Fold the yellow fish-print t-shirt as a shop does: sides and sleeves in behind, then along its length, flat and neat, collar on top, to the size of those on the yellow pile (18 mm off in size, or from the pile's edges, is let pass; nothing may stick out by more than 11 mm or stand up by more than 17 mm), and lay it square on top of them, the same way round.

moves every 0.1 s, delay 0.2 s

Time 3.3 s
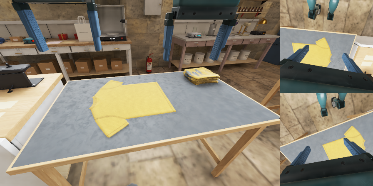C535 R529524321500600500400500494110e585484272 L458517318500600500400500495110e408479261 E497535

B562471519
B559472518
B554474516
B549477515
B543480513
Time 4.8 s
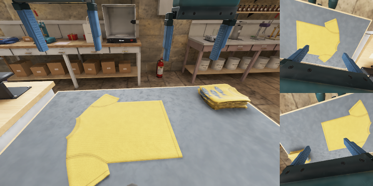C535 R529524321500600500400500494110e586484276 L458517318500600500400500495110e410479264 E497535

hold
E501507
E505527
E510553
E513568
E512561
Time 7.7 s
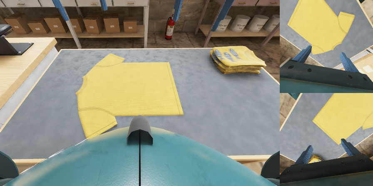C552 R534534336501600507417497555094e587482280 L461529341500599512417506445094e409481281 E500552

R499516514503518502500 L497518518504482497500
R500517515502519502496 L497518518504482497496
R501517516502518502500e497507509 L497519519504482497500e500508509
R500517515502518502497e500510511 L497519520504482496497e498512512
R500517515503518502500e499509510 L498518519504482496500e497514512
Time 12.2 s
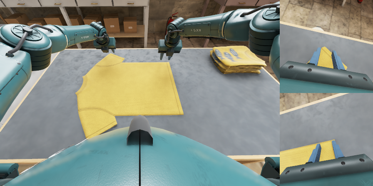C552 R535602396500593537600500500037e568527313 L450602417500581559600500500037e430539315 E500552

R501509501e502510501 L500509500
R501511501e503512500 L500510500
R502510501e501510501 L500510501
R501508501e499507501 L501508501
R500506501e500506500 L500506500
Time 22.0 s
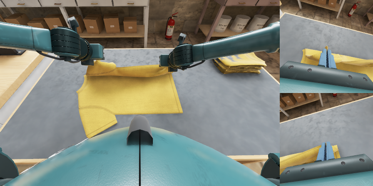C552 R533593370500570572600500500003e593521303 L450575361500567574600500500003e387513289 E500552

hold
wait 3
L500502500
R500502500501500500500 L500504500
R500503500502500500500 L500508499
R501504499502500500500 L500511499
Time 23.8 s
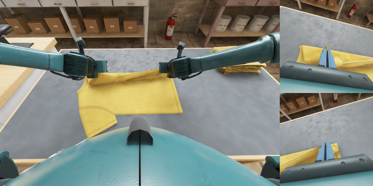C552 R533598369499563578600500501003e594527303 L450589360500565576600500500003e388521293 E500552

R500502499501500500500 L499504500e499508500
L500501500501500500500
hold
hold
hold
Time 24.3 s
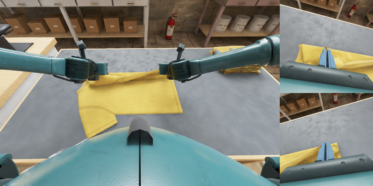C552 R533599369500562579600500500003e593528304 L450591360500564577600500500003e387525293 E500552

hold
R500499501 L500498500
R500498501499500500500e497496501 L500496501499500500500
R500497502e497495501 L500493502
R500497502498500500500e499496500 L500492503499500500500
R500498502498500500500e498494500 L500491503
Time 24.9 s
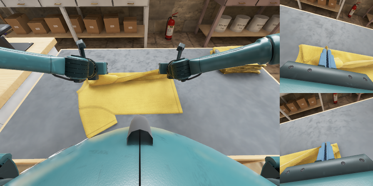C552 R533598370500562578600500500003e593528304 L450590360500565576600500500003e387525293 E500552

R500496503498500500500e498494500 L500489504499500500500
R500495504497500500500 L500488506498500500500
R500495505496500500500 L500488508
R500497506496500500500 L500488510498500500500
R500497507496500500500 L500488511498500500500
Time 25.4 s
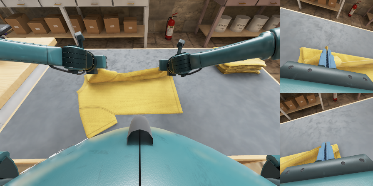C552 R533597371499566576600500500003e593525304 L451585362500566575600500500003e387521293 E500552

R500497507496500500500 L500491512497500500500
R500498507496500500500 L500493512497500500500
R500499507495500500500 L500495514498500500500
R500499508495500500500 L499497516498500500500
R500499509495500500500 L499498518497500500500
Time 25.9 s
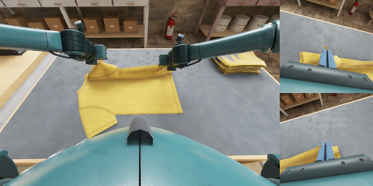C552 R533595375500571570600500500003e591523304 L451580368500570572600500500003e389518293 E500552

R499499509495500500500 L500498520497500500500e511495507
R500499510495500499500 L500498522497500500500
R500500510495500500500e490496504 L500498522497500500500
R500500510495500500500 L499499522497500500500
R500500509495500500500 L499500521498500500500
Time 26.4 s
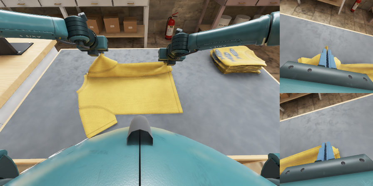C552 R533595380500577563600500500003e588521305 L450578379500573568600500500003e394516297 E500552

R500502509494500500500 L500502521498500500500
R499503510495500500500 L500504520498500500500
R500504510495500500500 L500508520498500500500
R500505509495500500500 L500511520498500500500
R500506509495500500500 L499514520498499500500
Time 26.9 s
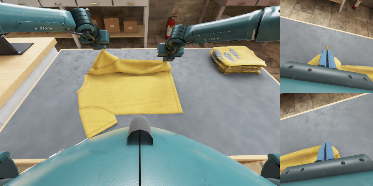C552 R533596385500583556600500500003e583521307 L450580390500577564600500500003e400518302 E500552

R500507510496500500500 L499515520498499500500
R500508510496500500500 L500516519498500500500
R500509509496500500500 L500517519498500500500
R500508508496500500500 L500517518
R500508508496500500500 L500517518499500500500
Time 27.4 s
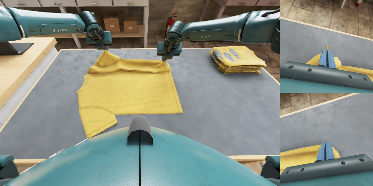C552 R533599390500588548600500500003e579525310 L450587401500579561600500500003e408525307 E500552

R500508508496500500500 L499517517
R500509507497500500500 L499518517
R500508507497500500500 L499519516500500500500
R500508506497500499500 L500518514
R500508505498500499500 L500516512
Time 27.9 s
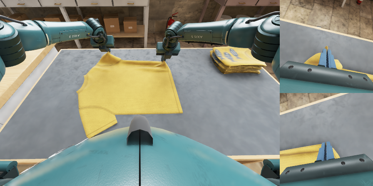C552 R533603394500591542600500500003e574531312 L450597410500580560600500500003e417534312 E500552

R500507504498500500500 L500515511500500501500
R500506504 L500513509
R500505503499500500500 L500511507
R500504502499500500500 L499509505
R500503502499500500500 L500507504
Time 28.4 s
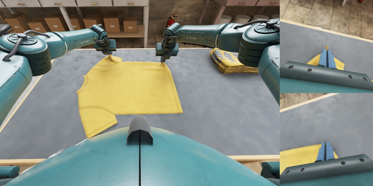C552 R533607397500592538600500500003e569536314 L450605416500581559600500500003e427543314 E500552

R500505501 L500506503500500500500
R500505500 L500507501
R500504500
R500502500
hold
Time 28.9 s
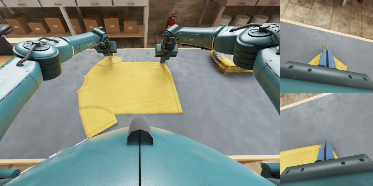C552 R532609398500593538600500500003e567538314 L450608418500580559600500500003e431547315 E500552

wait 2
R501502500500500500510 L500503500499500500510
R503502500500500500508 L500503500499500500509
R504501500
R504501501499500500507 L500503499499500500506
R504502501
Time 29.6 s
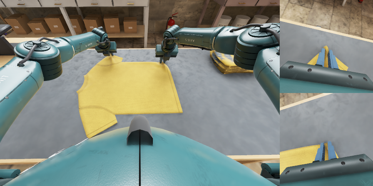C552 R533609398500592538600500500011e568538314 L450608418500581559600500500012e432547315 E500552

R503502500500500500509 L500503500500500500507
R503501500
R503501500500500500506 L500503499499500500506
R503502501
R503502501500500500507 L500503500499500500507
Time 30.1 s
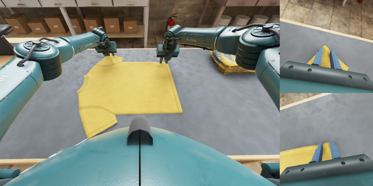C552 R534609398500593538600500500024e569538314 L450608418500580560600500500024e432547315 E500552

R503501500
R504502500
hold
R501501500
R500499500 L501501499
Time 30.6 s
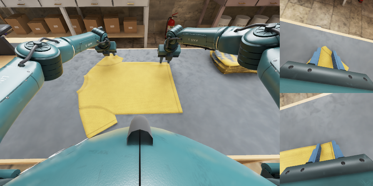C552 R536609398500593538600500500036e570537314 L450608418500581559600500500036e432547315 E500552

R500497500499500500500 L501499499
R500494500 L500495499
R500491499 L500492498500500501500
R500489498500499499500 L500489497500501501500
R500488498499498499500 L500488496499501501500
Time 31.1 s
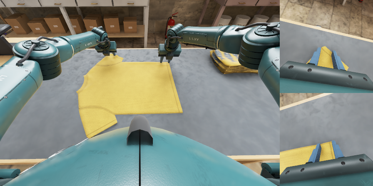C552 R536608397500593537600500500036e570537313 L450607418500581559600500500036e431546314 E500552

R500488497499498499500 L500487496499502501500
R499489495499498499500 L500488493499502501500
R499490493499496499500 L500488489498503502500
R500491492498494498500 L500488486497505503500
R500493490497493497500 L502489482496507504500
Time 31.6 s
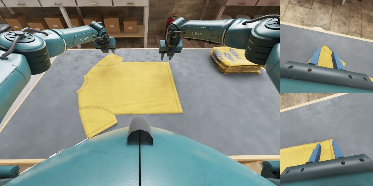C552 R536602395500593536600499503036e572533313 L450601415500582558600502498036e426541314 E500552

R499493488497491497500 L501490477496509506500e482480496
R499493487497489497500 L501490474495510506500
R500494485497487496500 L501490470494511506497
R500495484497486495500e508490496 L502492467494513507497
R500495483497485495497e508490496 L502492466494514508500
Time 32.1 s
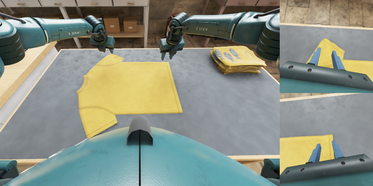C552 R536598390500595532598494518036e576529312 L451595405500585552598510484036e416531312 E500552

R500495482496484496500e509493496 L502492464493515507500
R501496481496484496500e509495497 L503493463493515507500
R500497481496484496500e509495496 L502495463493515507500
R500498482496484496500e508493495 L502496463492515507500
R500498482496484496500e508494495 L501497464492515506500
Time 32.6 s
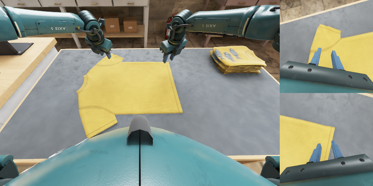C552 R536595380500597526589488545033e581525309 L451591386500590543589520458033e405523306 E500552

R501499482496485496500 L502498466493515505500
R500500482497485497500 L502500467494515505500
R500500483497486497500 L502500469494514504500
R500500484496486497500 L501501470494513504500
R500501484496486498500 L501502470494513504500
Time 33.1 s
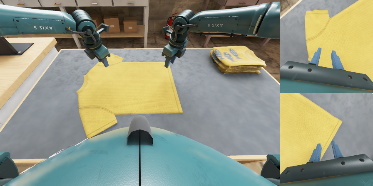C552 R536595371500598519571486569033e585522307 L452590367500595532571522434033e399519301 E500552

R501502483497487498500 L501503470494513503500
R502502483497487498497 L501503470494514503497e494496494
R504502481496486498497 L501504471494514503500
R508503480496487499500 L500505471494513503500
R507503481497487499500 L497506470494513502500
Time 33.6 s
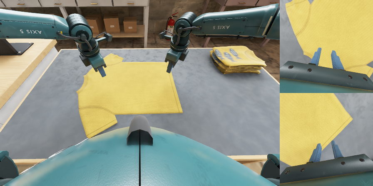C552 R536595362500599514551488585033e589522305 L453591351500598522551519416031e394517297 E500552

R504503483497486498500 L493506468494513502500
R501503484496486498500 L494507469494513502500
R501504485496487499500 L497508472494514501500
R501504485496488500500 L500509475494513501500
R501504486497489500500 L500508477495511501500e497500497
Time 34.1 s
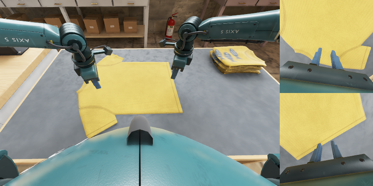C552 R539597352500600507528493596030e594522302 L451594335500599512529512405030e389518293 E500552

R500504488498490500500 L500507479496510501500
R501504490498491499500 L501506482496509500500
R500503491498492499500 L500507485496507500500
R500503493498494500500 L500506488497506500500
R500503494498495500500 L500504491498505500500
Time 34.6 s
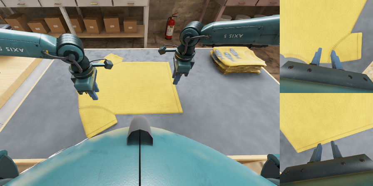C552 R539599345500600503508497600030e596523301 L451598323500600504508504400030e386519291 E500552

R501502496499496500500 L500503493499504500500
R500501498 L500502496
hold
hold
R500500500 B499500500
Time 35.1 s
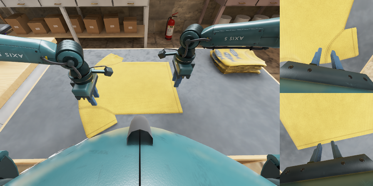C552 R539600343500600500500500600030e597524301 L451600319500600500500500400030e385520291 E500552

B490500500
B475500500
L500499498 B460500500
B450500500
B448500500
B454500500
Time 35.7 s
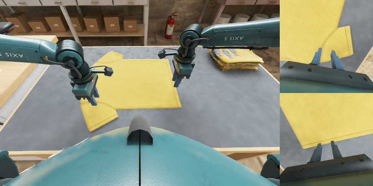C552 R539600342500600500500500600030e597524300 L451600319500600500500500400030e385520291 E500552

B467500500
B484500500
hold
hold
hold
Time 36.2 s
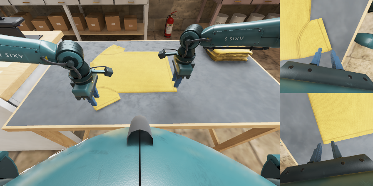C552 R539600343500600501500499600030e597524301 L451600319500600501500501400030e385520292 E500552

hold
hold
hold
R500502500 L500502500
R500504500 L500504499
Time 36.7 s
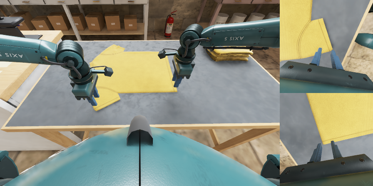C552 R539600343500600500500500600030e597524301 L451600319500600500500500400030e385520291 E500552

R501507500 L500507499
R501509500 L499509500
R502510500 L499510500
R502511500 L500511499
R502512500 L500511499
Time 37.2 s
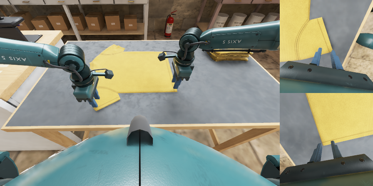C552 R540603343500600500500500600030e597525301 L450603319500600500500500400030e386522291 E500552

R501512500 L499511500
R501511500 L499511500
R501510500 L500510499
R501507500 L500507499
R500505500 L500505500
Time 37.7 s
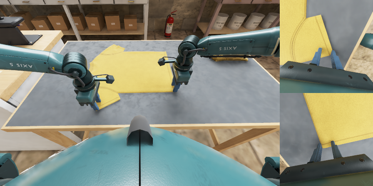C552 R540609343500600500500500600030e597528302 L450609318500600500500500400030e386524293 E500552

hold
hold
hold
R500503501499500500493 L500504500499500500492
R500504502499500500490 L499504501
L499504502500500500493
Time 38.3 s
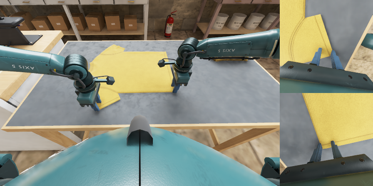C552 R540610343500600501500499600030e597529302 L450610318500600500500500400030e386525293 E500552

R500504501499500500494 L499504502500500500490
L499504502500500501497
R500504501499500500496 L500504502499500501497
R500504502 L500504502
R500504502499500500497 L499504502500500500496
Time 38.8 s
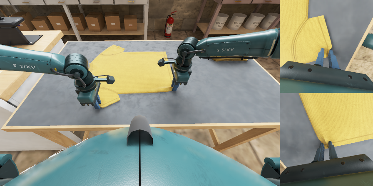C552 R540610344500600501500499600012e596529303 L450610320500600501500501400016e386525294 E500552

R500504502 L499504503
R500504502499500500497 L499504503500500500497
L499504503
R500504502 L499505502
R501504503 L499505502
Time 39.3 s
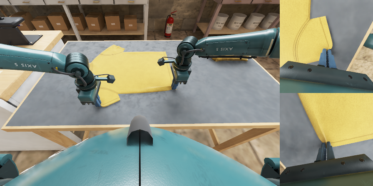C552 R540610345500600500500500600005e595529303 L450610321500600501500501400004e387525294 E500552

L499505502
R500505502500500500490 L499505502
hold
hold
hold
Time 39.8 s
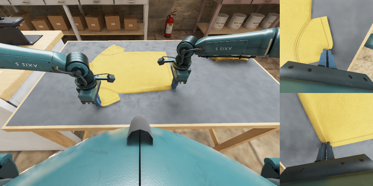C552 R540610346500600500500500600004e595530303 L450610322500600501500501400003e387526294 E500552

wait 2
R500502500 L499502500
R500500499 L499500499
R500498497 L499497497
R501495495 L500495495
R501496493 L500496492
R500498491 L500498490
R500500489 L500499488e498496497
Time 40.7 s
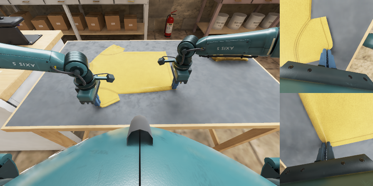C552 R541609345500600500500500600004e596529302 L450609320500600500500500400003e386525293 E500552

R500500487 L500500486
R500500485 L500500484
R500499483 L500500484
R500500483e506495495 L500500483
R500500482 L500500482
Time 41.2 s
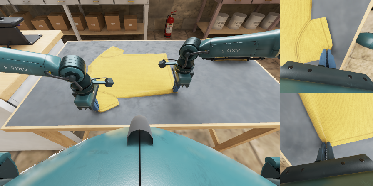C552 R540609338500600500500500600004e599528300 L450608313500600500500500400003e385524291 E500552

R500500482 L500500482
R501500481 L500500482
R501500482 L501500482
R500500482 L501500482
R500500483 L500500483
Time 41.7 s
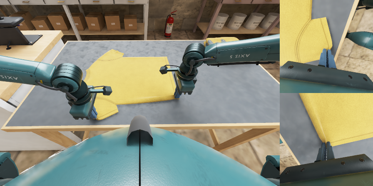C552 R541609329500600500500500600004e602527297 L450608304500600501500501400003e382524289 E500552

R500500485 L500500485
R500500487 L500500487e500497499
R500501490 L500500489499500500500e500498499
R500501493 L500500493e499500499
R500500495 L500501495
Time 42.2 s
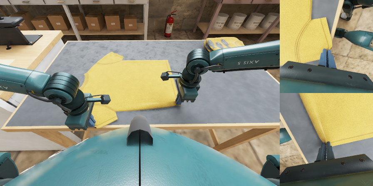C552 R541608320500600500500500600004e605526295 L450608296500600500500500400003e381525288 E500552

hold
L500500499
hold
hold
L500499501
L500497503
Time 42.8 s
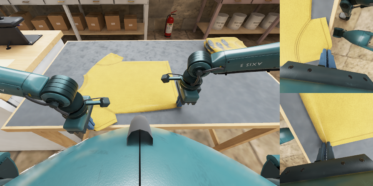C552 R541608318500600500500500600004e606526294 L450608293500600500500500400003e381525287 E500552

L500495506
L500493507
L500492508
L500491509
R500499501 L500490511
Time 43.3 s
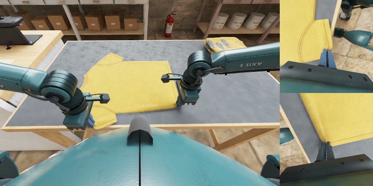C552 R541608318500600500500500600004e606526294 L450606296500600500500500400003e381524287 E500552

L500488512
R500498501 L500486514
R500498502 L500486516
R500497503 L500485517
R500497503 L500484517
